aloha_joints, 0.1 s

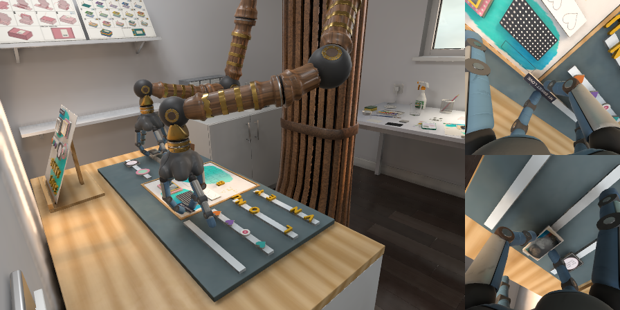R joints 47 11 -38 93 7 -101 -9, 589 -371 56, 0 0 -100, 100 0 0, 42, tips 0 -31 179, 135 0 167, 0 31 180, -135 0 166. L joints 36 47 -84 72 48 -81 38, 720 177 60, 0 -1 -100, -100 -1 0, 14, tips 0 17 179, 139 0 164, 0 -17 179, -135 0 167. Torso joints 614. Base. Camera 1046 874 505, -55 -75 -36, -79 60 -6
[0.620, 0.823, -1.470, 1.255, 0.829, -1.421, 0.657, 0.07, 0.000, 0.017, 0.179, 0.139, 0.000, 0.164, 0.000, -0.017, 0.179, -0.135, 0.000, 0.167, 0.821, 0.184, -0.659, 1.628, 0.120, -1.769, -0.151, 0.22, 0.000, -0.031, 0.179, 0.135, 0.000, 0.167, 0.000, 0.031, 0.180, -0.135, 0.000, 0.166, 0.614, 0.000, 0.000, 0.000]

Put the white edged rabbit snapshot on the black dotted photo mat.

[0.572, 0.820, -1.456, 1.257, 0.819, -1.435, 0.694, 0.00, 0.000, 0.013, 0.177, 0.139, 0.000, 0.163, 0.000, -0.012, 0.178, -0.135, 0.000, 0.166, 0.821, 0.184, -0.658, 1.627, 0.121, -1.768, -0.151, 0.14, 0.000, -0.027, 0.177, 0.135, 0.000, 0.167, 0.000, 0.025, 0.177, -0.135, 0.000, 0.166, 0.614, 0.000, 0.000, 0.000]
